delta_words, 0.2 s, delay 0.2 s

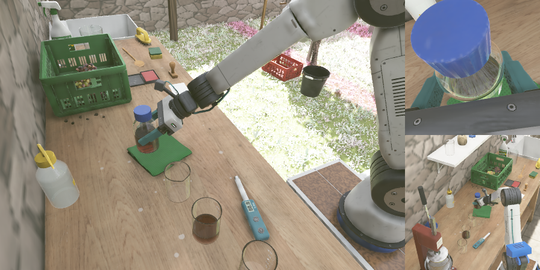R -165 487 593, -81 58 -12, -17 -4 99, 69. Camera 1486, 1 64 77, 100 -2 0

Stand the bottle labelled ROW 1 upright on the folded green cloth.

R right 1 down 15 away 6 tipnear 2 cw 2 close 10
